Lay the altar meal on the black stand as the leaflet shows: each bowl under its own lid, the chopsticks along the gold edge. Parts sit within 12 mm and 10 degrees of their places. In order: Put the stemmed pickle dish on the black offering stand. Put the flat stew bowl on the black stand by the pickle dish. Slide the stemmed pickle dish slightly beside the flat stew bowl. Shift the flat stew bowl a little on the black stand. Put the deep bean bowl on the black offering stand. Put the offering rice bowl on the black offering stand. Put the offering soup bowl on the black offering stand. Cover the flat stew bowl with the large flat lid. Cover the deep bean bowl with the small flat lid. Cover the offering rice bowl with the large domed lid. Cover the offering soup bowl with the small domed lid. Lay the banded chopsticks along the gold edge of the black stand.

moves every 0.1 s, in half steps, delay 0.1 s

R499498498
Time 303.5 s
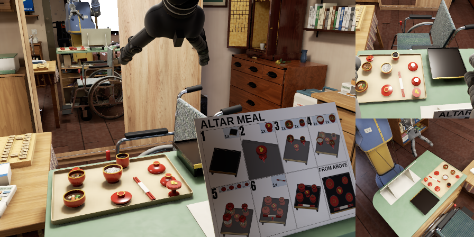C518 R492521428482559579597499524152t500408677i515590678m485590678e584398380

B497502497
B491506489
B482511479
B473517468
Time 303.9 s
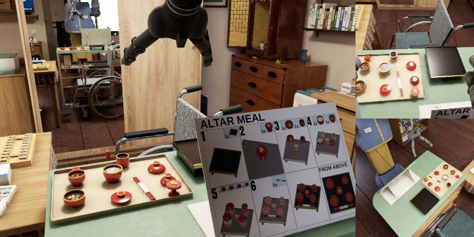C518 R496521427484559579598499521152t500408677i515590678m485590678e586397375

R497494489 B466524459
B459529451
B453532443
B449535438
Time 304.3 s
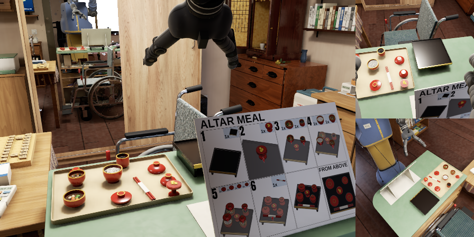C518 R511521417496559581600499506152t500408677i515590678m485590678e593397354

B446538435
B445539433
B445539433
B447538436
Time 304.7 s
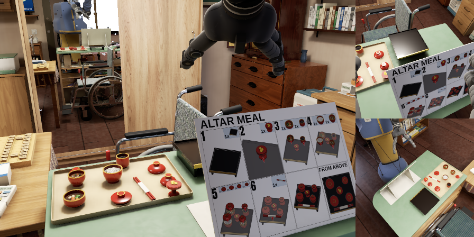C518 R530521401512559580599499487152t500408677i515590678m485590678e599398323

B451535441
B455531446
B461526453
B468521462
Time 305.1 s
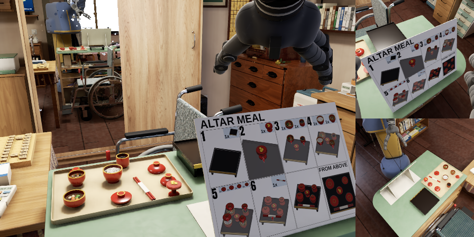C518 R543521386524559577596499471152t500408677i515590678m485590678e599398298

B476516472
B485510483
hold
hold
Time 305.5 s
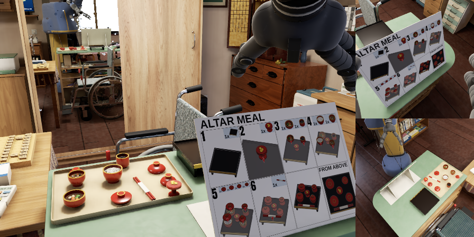C518 R547521380529559575594499465152t500408677i515590678m485590678e598398289

hold
hold
hold
hold
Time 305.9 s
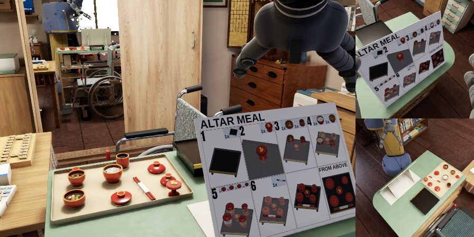C518 R548521380529559575594499465152t500408677i515590678m485590678e597398289

hold
hold
hold
hold
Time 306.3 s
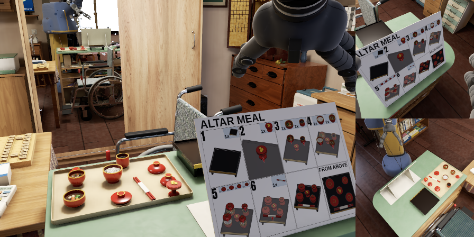C518 R547521380529559575594499465152t500408677i515590678m485590678e597398289

hold
B500503500
B501508499
B501514498
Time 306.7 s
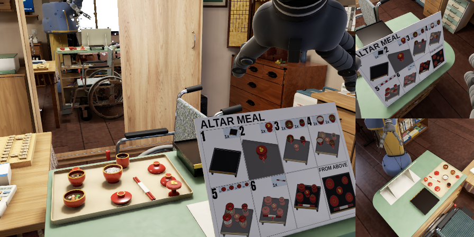C518 R547521380529559576594499465152t500408677i515590678m485590678e596398289

B501520498
B502525498
B503530498
B503535497
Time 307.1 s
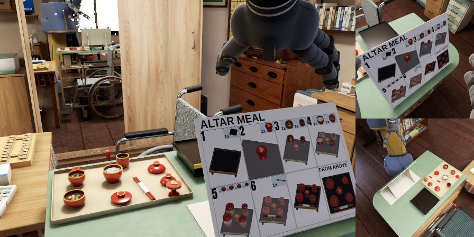C518 R538521385529559575594499465152t500408677i515590678m485590678e587398294

B504540496
B504545496
B504550496
B505554495
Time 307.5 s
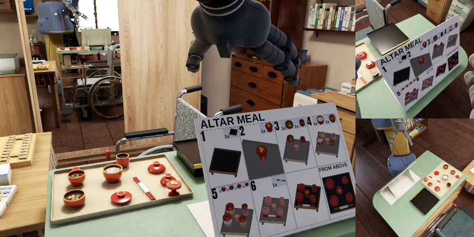C518 R523521394530559575593499463152t500408677i515590678m485590678e571398302

B505557495
B505561495
B506564494
B506567494
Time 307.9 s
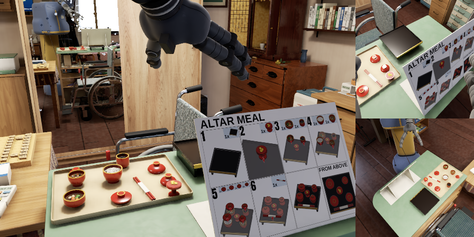C518 R503521405531559574592499462152t500408677i515590678m485590678e549398312

B506569494
B507571494
B507572494
B507573494
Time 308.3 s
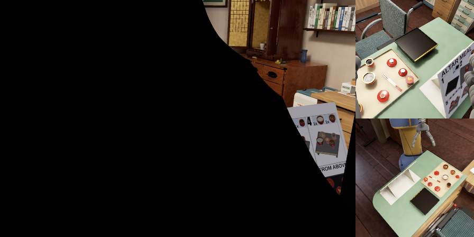C518 R479521420533559574592499460152t500408677i515590678m485590678e524398326

B507574493
B507575493
B506574494
B506573494
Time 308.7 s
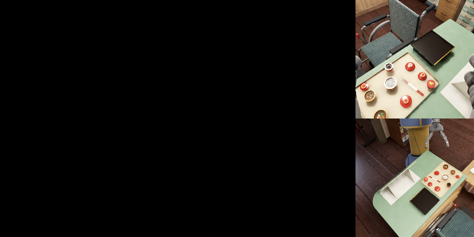C518 R455521435534559573591499458152t500408677i515590678m485590678e498398340

B507573493
B507571493
B506569494
B506567495
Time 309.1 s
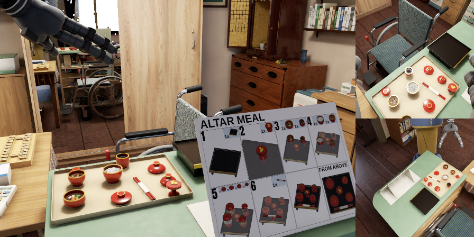C518 R432521450536559572590499457152t500408677i515590678m485590678e473398355

B506564495
B506560494
B505557495
B504553495
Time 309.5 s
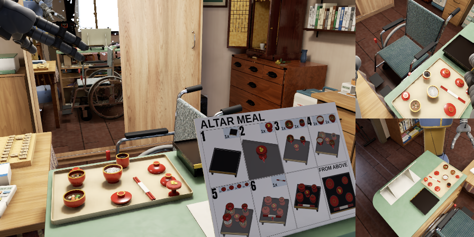C518 R412521464537559572589499455152t500408677i515590678m485590678e452398368

B504549496
B504545496
B504540496
B503535497
